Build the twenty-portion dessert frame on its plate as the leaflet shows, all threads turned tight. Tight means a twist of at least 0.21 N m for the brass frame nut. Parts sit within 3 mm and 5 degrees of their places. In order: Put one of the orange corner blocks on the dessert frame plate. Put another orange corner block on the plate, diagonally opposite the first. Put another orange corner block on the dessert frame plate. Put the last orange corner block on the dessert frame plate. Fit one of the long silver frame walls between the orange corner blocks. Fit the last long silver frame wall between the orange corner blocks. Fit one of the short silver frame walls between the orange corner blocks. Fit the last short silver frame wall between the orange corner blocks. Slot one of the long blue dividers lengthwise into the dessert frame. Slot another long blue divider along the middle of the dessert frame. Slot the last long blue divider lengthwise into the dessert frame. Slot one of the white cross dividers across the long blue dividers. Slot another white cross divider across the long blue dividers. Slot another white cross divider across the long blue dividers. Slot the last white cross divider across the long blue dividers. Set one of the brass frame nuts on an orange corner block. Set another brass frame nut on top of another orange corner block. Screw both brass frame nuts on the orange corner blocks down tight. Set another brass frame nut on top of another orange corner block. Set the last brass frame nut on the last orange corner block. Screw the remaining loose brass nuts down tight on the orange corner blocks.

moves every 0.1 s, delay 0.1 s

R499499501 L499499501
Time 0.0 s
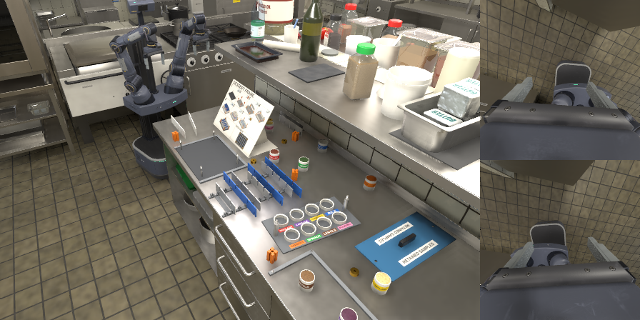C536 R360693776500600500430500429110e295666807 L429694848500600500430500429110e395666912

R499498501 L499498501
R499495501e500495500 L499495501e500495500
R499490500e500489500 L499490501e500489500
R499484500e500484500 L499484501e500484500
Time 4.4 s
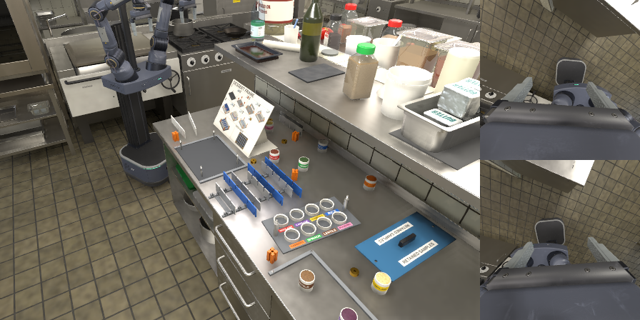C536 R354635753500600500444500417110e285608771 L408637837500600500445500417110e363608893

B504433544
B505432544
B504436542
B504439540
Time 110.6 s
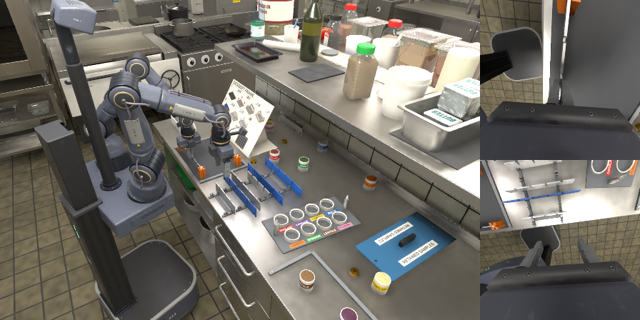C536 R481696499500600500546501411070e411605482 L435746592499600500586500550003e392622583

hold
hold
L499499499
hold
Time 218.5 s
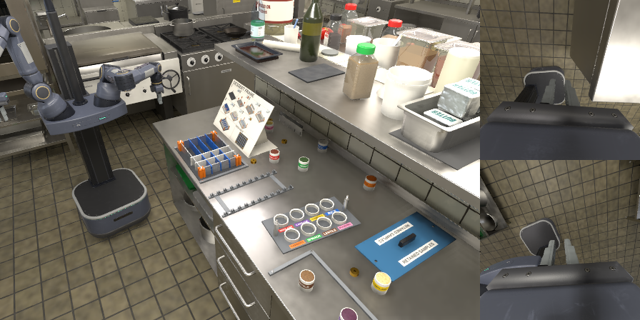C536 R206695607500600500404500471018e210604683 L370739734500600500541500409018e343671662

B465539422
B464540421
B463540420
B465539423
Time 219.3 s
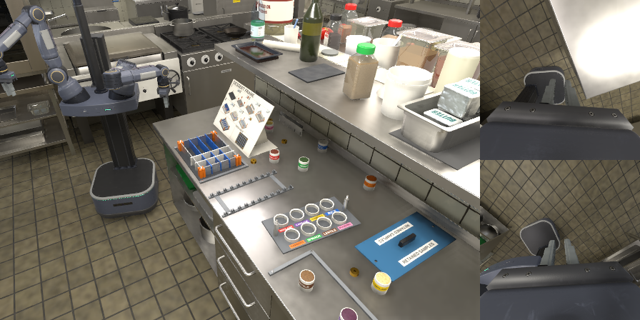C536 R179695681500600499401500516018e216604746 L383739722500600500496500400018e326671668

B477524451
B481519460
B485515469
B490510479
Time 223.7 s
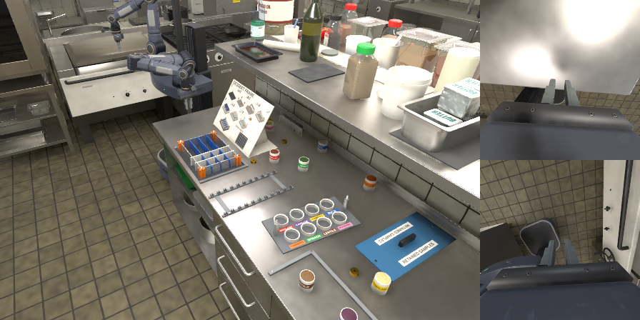C536 R281695869500600500461500592018e356603873 L424739719500600500414500450018e353671738

B433517500
B431518500
B432518499
B433517499
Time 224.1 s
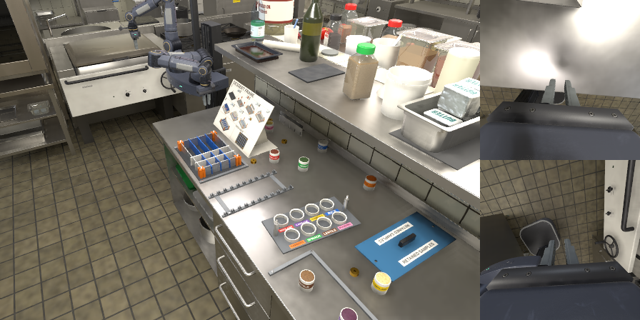C536 R309695882500600500461500592018e384603886 L452739732500600500414500450018e380671752

B434517499
B437516500
B440515500
B443515499
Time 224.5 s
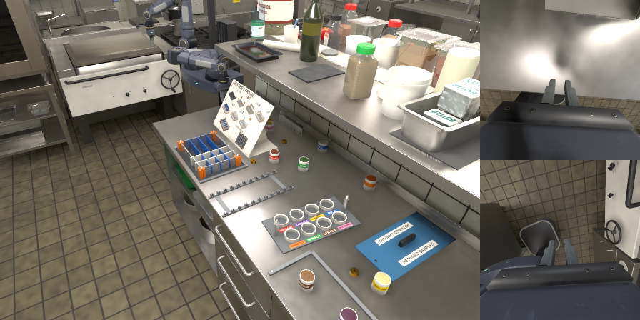C536 R335695895500600500461500592018e409604899 L478739744500600500413500450018e406671764

B448514499
B455512500
B461510500
B466508499
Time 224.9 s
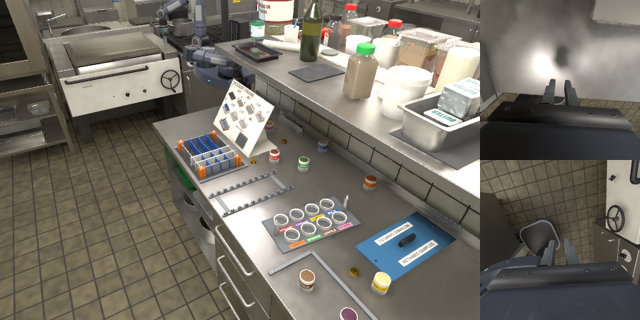C536 R356695905499600500462500592018e429604908 L499739754500600500413500450018e425671773

B473506499
B481505500
B489503500
hold
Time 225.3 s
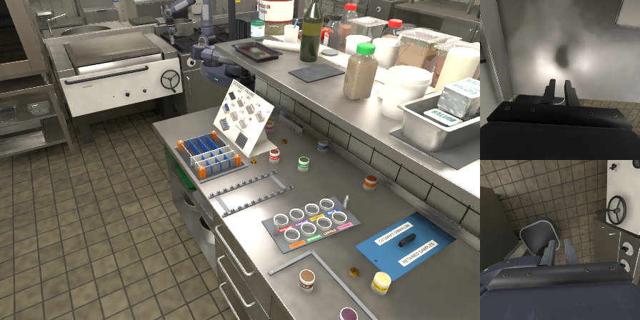C536 R366695910500600500462500592018e437604912 L508739759500600500413500450018e433671777

hold
hold
hold
hold
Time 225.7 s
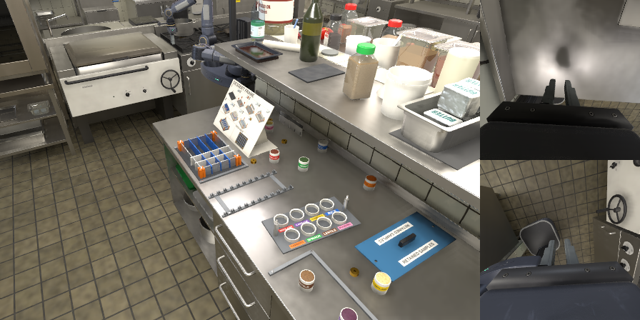C536 R366695910500600500462500592018e437604912 L508739759500600500413500450018e433671777

L506500493
L513500484
L520500473e521502475
L526500464e526504470
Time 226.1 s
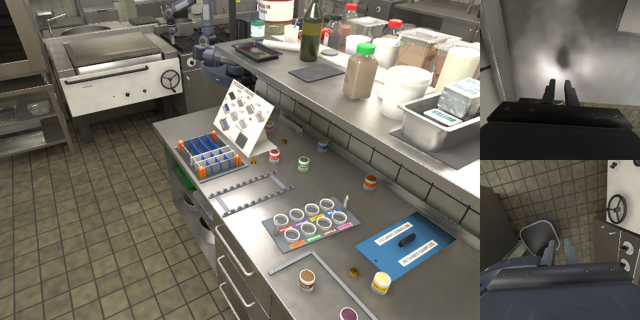C536 R366695910500600500462500592018e437603912 L512739754500600500413500450018e438671771

L529500459e531504469
L531500458e533504470
L532500458e534505472
L532499458e537505474
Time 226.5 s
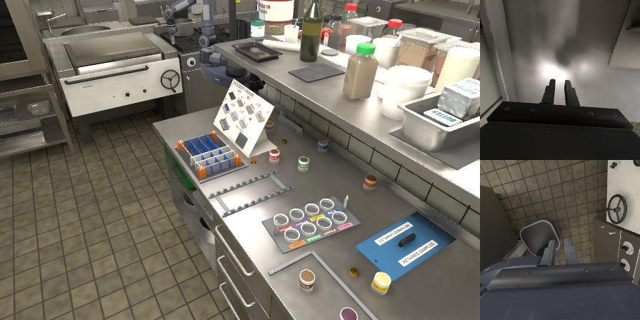C536 R366695910500600500462500592018e437603912 L525739736500600501413500450018e453673758

L534499459e538506476
L536498462e541505478
L538497462e544504480
L537497464e544506483
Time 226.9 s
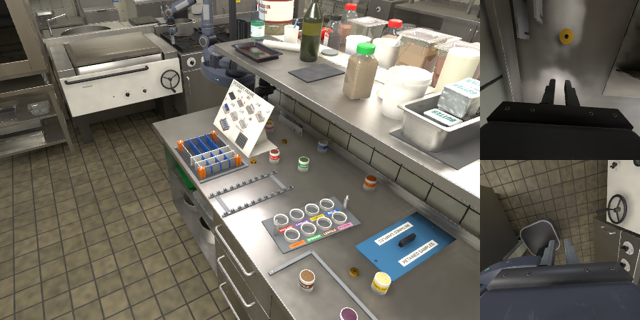C536 R366695910500600500462500592018e437604912 L540739717500600501413500450018e471675747

L536496466e544505486
L534496467e544506489
L532496468
L530497470
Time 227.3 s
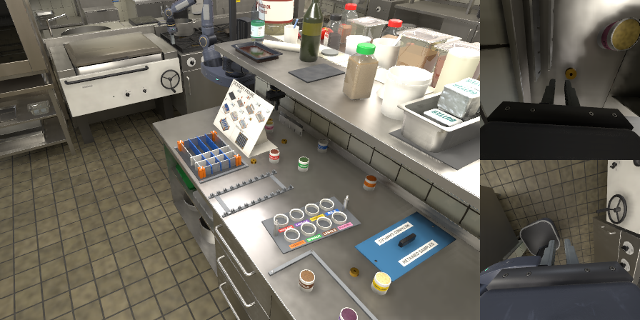C536 R366695910500600500462500592018e437603912 L555738702500600501413500450018e491678742

L528496472
L524497476
L518497482e533505502
L512498489e522507502
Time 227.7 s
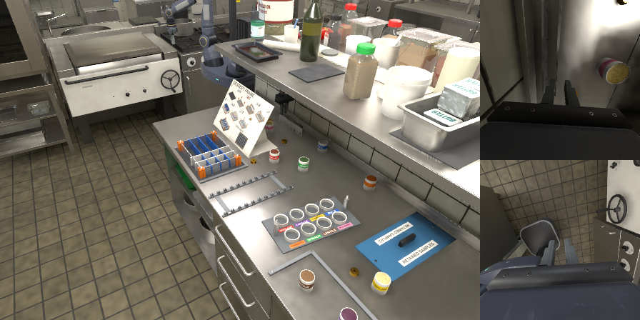C536 R366695910500600500462500592018e437604912 L567737690500600501413500450018e509679742

L505498495e511503501
hold
hold
hold
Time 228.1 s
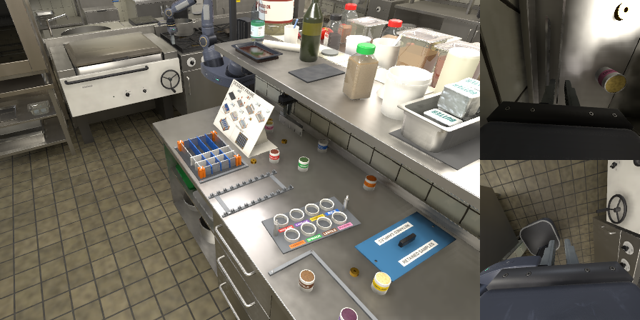C536 R366695910500600500462500592018e437604912 L569737688500600500413500450018e512680742

hold
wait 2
L499498502
hold
hold
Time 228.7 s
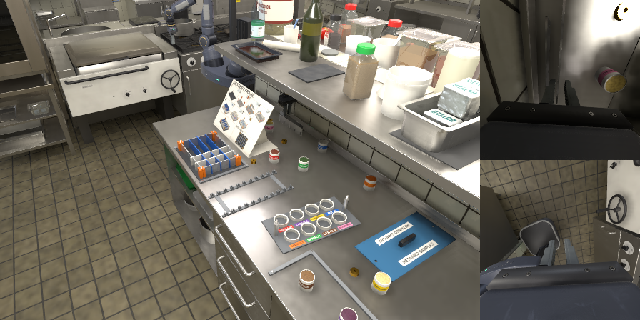C536 R366695910500600500462500592018e437604912 L568737688500600500413500450018e512680742

hold
L503506501
L504513500500499500500
L503518501
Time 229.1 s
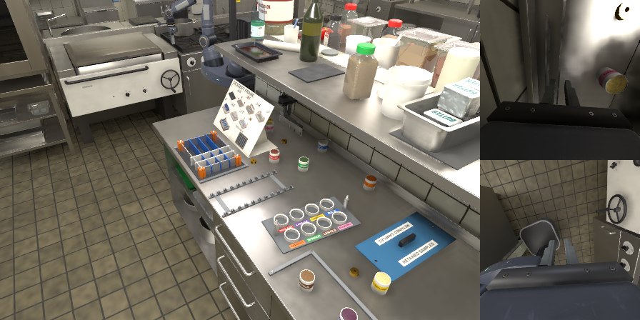C536 R366695910500600500462500592018e437604912 L569740688500600500414500450018e513682742

L501519501
L500517501
L500512501
L500505501
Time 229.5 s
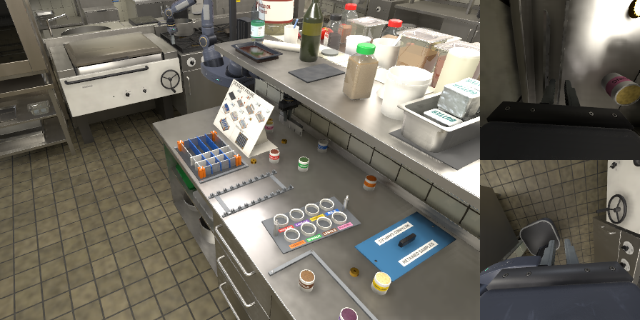C536 R366695910500600500462500592018e437604912 L569747688500600500414500449018e513685742

hold
hold
L500499502500500500482
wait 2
L500498501
hold
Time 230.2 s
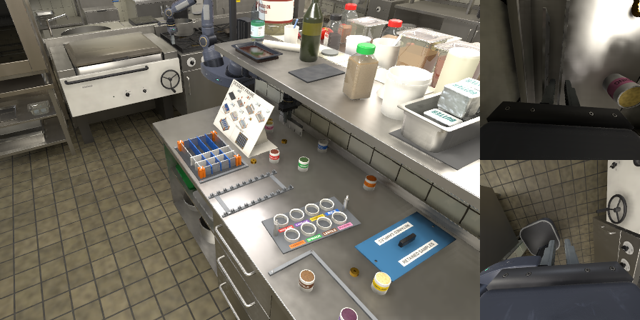C536 R366695910500600500462500592018e437604912 L569748688500600500414500449008e513685742

hold
hold
hold
L500489501
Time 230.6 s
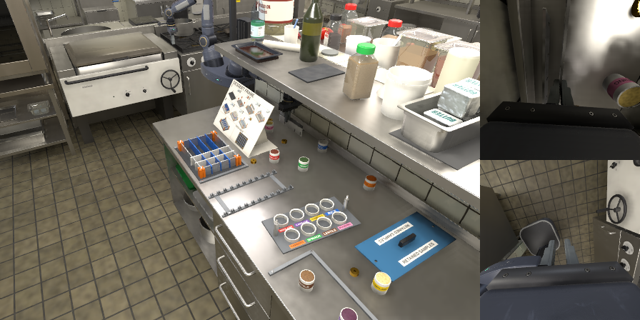C536 R366695910500600500462500592018e437604912 L569748688500600500414500449003e513685742

L498480503
L489478513e476489498
L479481523e457489498
L468488532e445488500
